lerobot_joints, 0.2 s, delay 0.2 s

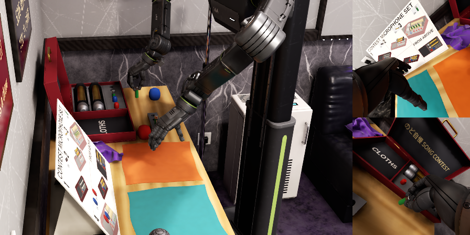R joints 38 75 -103 116 -14 -50 113, 324 -334 100, 0 0 -100, 98 -19 0, 6, tips 13 29 104, 20 49 105, 5 47 105, -9 36 47, -18 35 43. L joints 89 52 -141 122 8 -55 114, 415 226 177, 0 0 -100, -100 0 0, 81, tips 13 10 103, 18 -89 104, 3 -90 105, -11 -90 102, -24 -88 86. Torso joints 926. Base. Camera 883 1353 911, -35 -81 -47, -92 39 3
{"right_j1.pos": 38.3, "right_j2.pos": 74.6, "right_j3.pos": -103.3, "right_j4.pos": 116.4, "right_j5.pos": -14.1, "right_j6.pos": -49.6, "right_j7.pos": 112.8, "right_grip.pos": 7, "right_thumb_x.pos": 12.7, "right_thumb_y.pos": 29.1, "right_thumb_z.pos": 104.2, "right_index_x.pos": 19.9, "right_index_y.pos": 48.5, "right_index_z.pos": 105.2, "right_middle_x.pos": 4.9, "right_middle_y.pos": 46.6, "right_middle_z.pos": 105.3, "right_ring_x.pos": -8.6, "right_ring_y.pos": 35.5, "right_ring_z.pos": 47.2, "right_little_x.pos": -18.2, "right_little_y.pos": 34.9, "right_little_z.pos": 42.9, "left_j1.pos": 89.1, "left_j2.pos": 52.4, "left_j3.pos": -141.4, "left_j4.pos": 122.4, "left_j5.pos": 7.8, "left_j6.pos": -54.8, "left_j7.pos": 114.2, "left_grip.pos": 100, "left_thumb_x.pos": 12.7, "left_thumb_y.pos": 10.4, "left_thumb_z.pos": 103.3, "left_index_x.pos": 17.7, "left_index_y.pos": -89.1, "left_index_z.pos": 104.2, "left_middle_x.pos": 3.3, "left_middle_y.pos": -89.6, "left_middle_z.pos": 105.2, "left_ring_x.pos": -10.5, "left_ring_y.pos": -90.1, "left_ring_z.pos": 102.1, "left_little_x.pos": -23.7, "left_little_y.pos": -87.9, "left_little_z.pos": 85.7, "t1.pos": 925.7, "forward.pos": 0.0, "left.pos": 0.0, "turn_left.pos": 0.0}

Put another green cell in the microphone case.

{"right_j1.pos": 39.0, "right_j2.pos": 81.3, "right_j3.pos": -99.9, "right_j4.pos": 103.1, "right_j5.pos": -14.8, "right_j6.pos": -29.4, "right_j7.pos": 114.0, "right_grip.pos": 0, "right_thumb_x.pos": 13.7, "right_thumb_y.pos": 44.9, "right_thumb_z.pos": 98.1, "right_index_x.pos": 17.9, "right_index_y.pos": 39.5, "right_index_z.pos": 102.2, "right_middle_x.pos": 4.9, "right_middle_y.pos": 37.6, "right_middle_z.pos": 101.2, "right_ring_x.pos": -8.8, "right_ring_y.pos": 35.0, "right_ring_z.pos": 47.0, "right_little_x.pos": -17.7, "right_little_y.pos": 34.1, "right_little_z.pos": 43.5, "left_j1.pos": 89.1, "left_j2.pos": 52.4, "left_j3.pos": -141.5, "left_j4.pos": 122.3, "left_j5.pos": 7.8, "left_j6.pos": -54.7, "left_j7.pos": 114.2, "left_grip.pos": 100, "left_thumb_x.pos": 12.7, "left_thumb_y.pos": 10.4, "left_thumb_z.pos": 103.3, "left_index_x.pos": 17.7, "left_index_y.pos": -89.1, "left_index_z.pos": 104.2, "left_middle_x.pos": 3.3, "left_middle_y.pos": -89.6, "left_middle_z.pos": 105.2, "left_ring_x.pos": -10.5, "left_ring_y.pos": -90.1, "left_ring_z.pos": 102.1, "left_little_x.pos": -23.7, "left_little_y.pos": -87.9, "left_little_z.pos": 85.7, "t1.pos": 925.7, "forward.pos": 0.0, "left.pos": 0.0, "turn_left.pos": 0.0}
